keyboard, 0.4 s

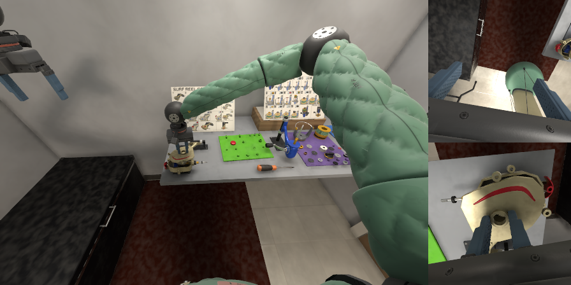R -150 501 511, -1 100 -1, -98 -1 -20, 27. L -533 193 438, 0 100 0, 100 0 7, 110. Base. Head -4 41. Camera 1425, 0 66 75, 100 0 0

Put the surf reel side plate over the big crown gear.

R> a9 f21 s4 e8 x26 L> d1 w1
